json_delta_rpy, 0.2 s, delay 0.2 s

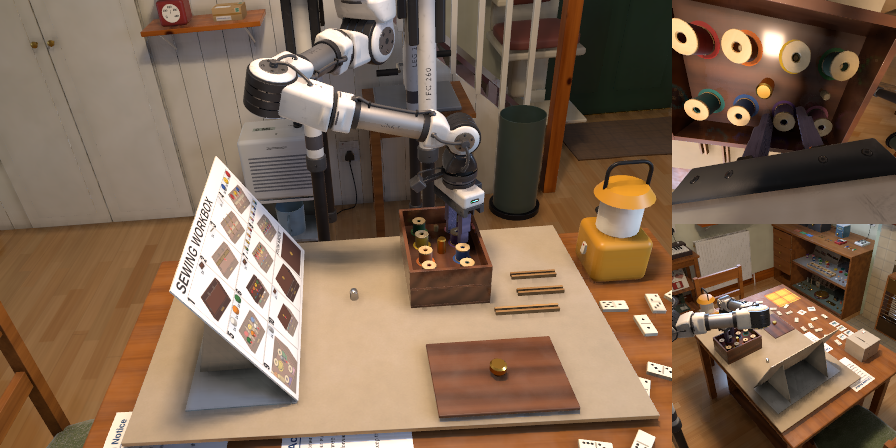R 574 153 101, 0 0 -100, -93 -38 0, 34. Base. Camera 1531 -43 789, -83 -5 -56, 1 100 -9

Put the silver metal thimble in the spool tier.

{"arm": {"position": {"x": 2.1, "y": -3.7, "z": 20.0}}}
